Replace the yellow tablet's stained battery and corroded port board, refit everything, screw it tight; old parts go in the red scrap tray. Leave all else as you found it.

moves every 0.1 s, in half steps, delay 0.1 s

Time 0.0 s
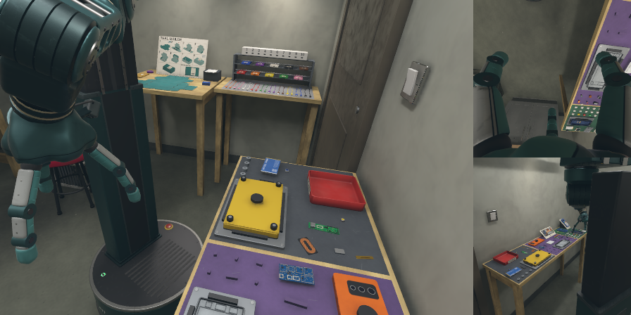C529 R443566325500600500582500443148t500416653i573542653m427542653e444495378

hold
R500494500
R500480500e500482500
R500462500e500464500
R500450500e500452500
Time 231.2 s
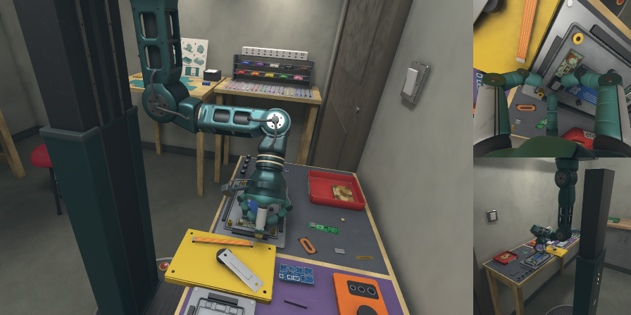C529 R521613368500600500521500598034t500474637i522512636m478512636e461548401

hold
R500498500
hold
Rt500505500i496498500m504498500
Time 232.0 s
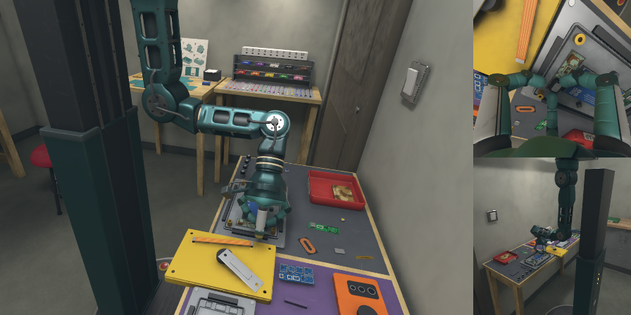C529 R521613368500600500520500598026t500480637i519511637m481511637e461548401

Rt500504500i500500499m500500499
Rt500504499
Rt500504500
Rt500504500
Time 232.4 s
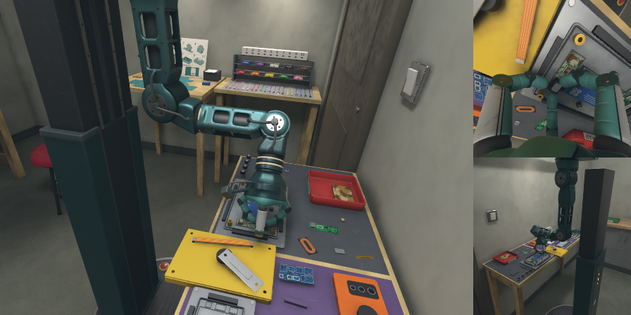C529 R521613368500600500520500598022t500486636i519511637m481511637e461548401

Rt500503500
Rt500504500
Rt500504500
Rt500504500
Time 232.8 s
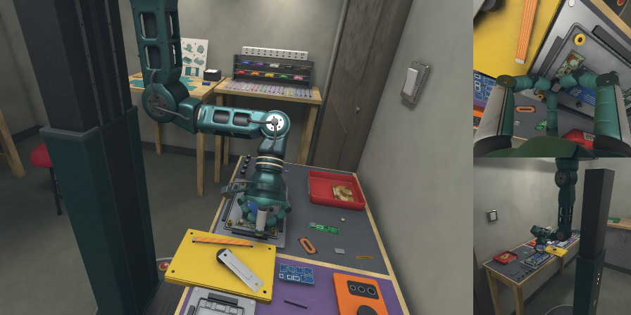C529 R521613368500600500520500598020t500490636i519511637m481511637e461548401

Rt500504500
Rt500504500
Rt500500499i498499499m502499499
Rt500500498i495497497m505497497
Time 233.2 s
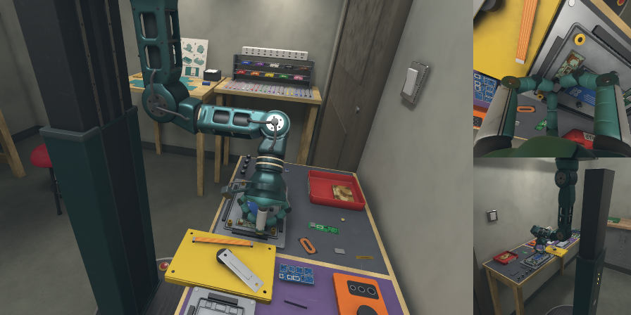C529 R521613368500600500520500598017t500494636i519511637m481511636e461548401

Rt500501497i494496496m506496496
Rt500502498
hold
hold
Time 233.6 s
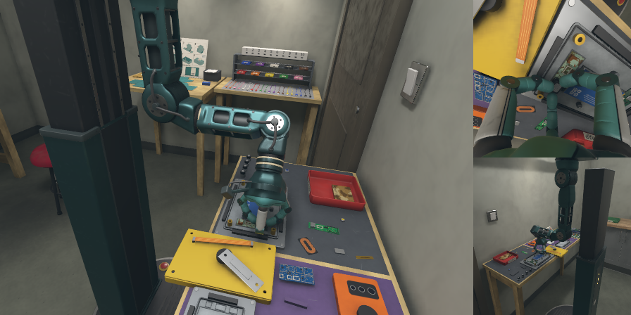C529 R521613368500600500520500598017t500494634i519511636m481511636e461548401

R500494500
R500488502
R498478519
R498474539
R496480568
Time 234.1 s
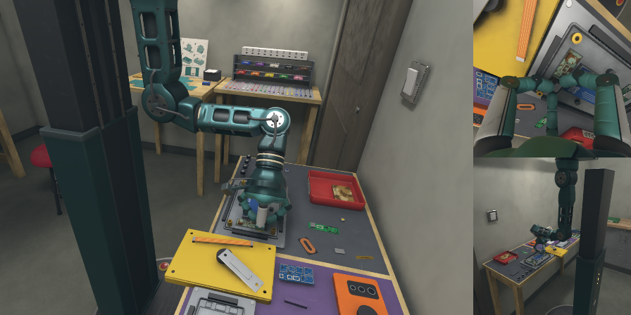C529 R521609370500600500520500598017t500494634i519511636m481511636e459548402

R494494587
R495508581
R497516562
R499518533
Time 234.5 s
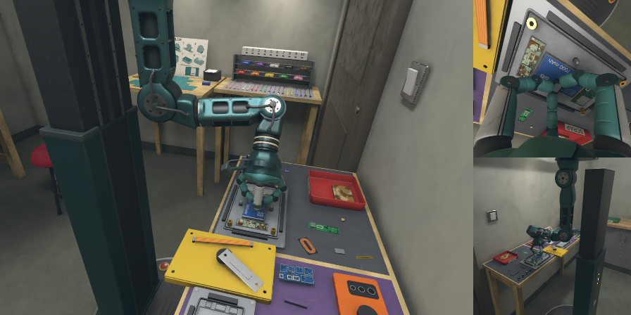C529 R520609386500600499520501598017t500494634i519511636m481511636e457548401

R501516512
R500510502
R500504500
hold
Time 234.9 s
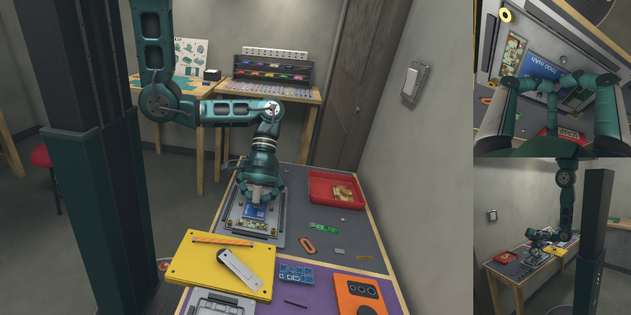C529 R520611389500600500520500598017t500494634i519511636m481511636e458548401

hold
Rt500501500i497498499m503498499
Rt500500501i499500500m501500500
Rt500499500i501500500m499500500
Rt500498500i502501500m498501500
Rt500497500i503502500m497502500
Rt500488501i506503500m494503500
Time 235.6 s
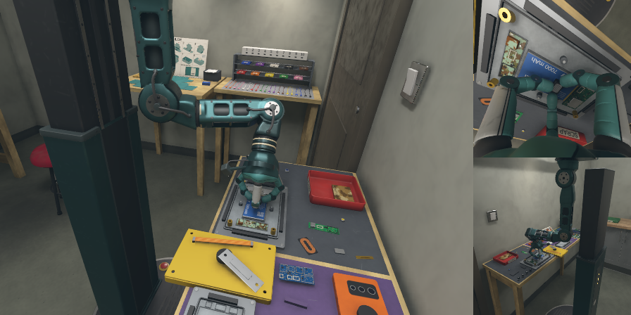C529 R520611389500600500520500598020t500492635i521512637m479512637e458548401

Rt500483502i507504500m493504500
Rt500486502i504502500m496502500
Rt500492501i501500500m499500500
Ri498499500m502499500
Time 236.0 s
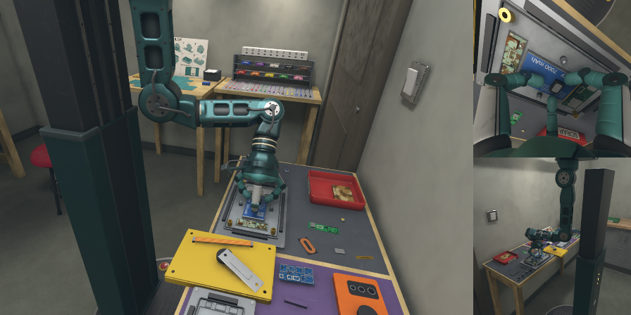C529 R520611389500600500520500598040t500476637i526515637m474515637e458548401

R500494500i496498500m504498500
R500482500
R490476484
R474482456
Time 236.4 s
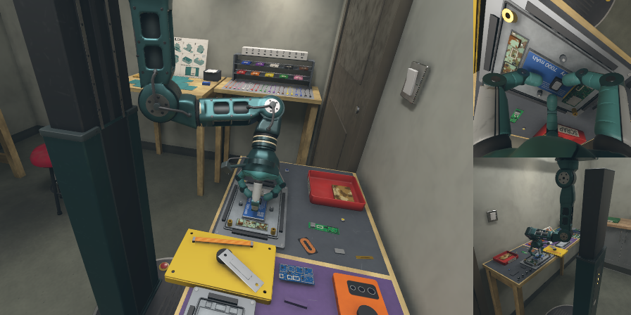C529 R519608388500600500520500598035t500474637i523513637m477513637e457548401

R461490433
R455496422
R459502431
R471508451
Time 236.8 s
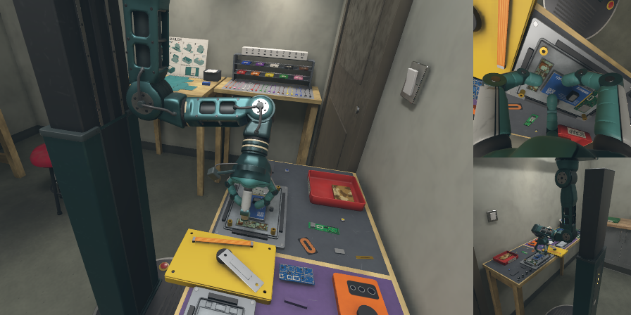C529 R511607373500600501520499598035t500474637i522513637m478513636e450547404

R486508472
R496504489
hold
R500500500
